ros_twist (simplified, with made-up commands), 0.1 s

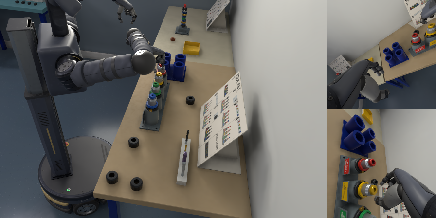R 502 -97 197, 15 -41 -90, 94 35 0, 21, tips 15 22 124, 15 72 125, 7 45 63, -10 43 56, -22 42 51. L 420 300 303, 0 0 -100, -96 26 0, 46, tips 15 -16 124, 24 -77 125, 6 -78 125, -10 -40 66, -21 -39 59. Base. Camera 108 -1230 937, 28 71 -65, 95 -31 6

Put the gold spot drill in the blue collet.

right_twist: {linear: {x: 0.002, y: -0.002, z: 0.031}, angular: {x: 0.58, y: 0.24, z: 0.00}}
right_gripper: {position: 0.024}
right_thumb: {thumb_x: 0.000, thumb_y: 0.000, thumb_z: 0.000}
right_index: {index_x: 0.000, index_y: 0.000, index_z: 0.000}
right_middle: {middle_x: 0.000, middle_y: -0.006, middle_z: 0.023}
right_ring: {ring_x: 0.000, ring_y: -0.006, ring_z: 0.022}
right_little: {little_x: 0.000, little_y: -0.001, little_z: 0.016}
left_twist: {linear: {x: 0.000, y: 0.000, z: 0.000}, angular: {x: 0.00, y: 0.00, z: 0.00}}
left_gripper: {position: 0.047}
left_thumb: {thumb_x: 0.000, thumb_y: 0.000, thumb_z: 0.000}
left_index: {index_x: 0.000, index_y: 0.000, index_z: 0.000}
left_middle: {middle_x: 0.000, middle_y: 0.000, middle_z: 0.000}
left_ring: {ring_x: 0.000, ring_y: 0.000, ring_z: 0.000}
left_little: {little_x: 0.000, little_y: 0.000, little_z: 0.000}
cmd_vel: {linear: {x: 0.000, y: 0.000}, angular: {z: 0.00}}
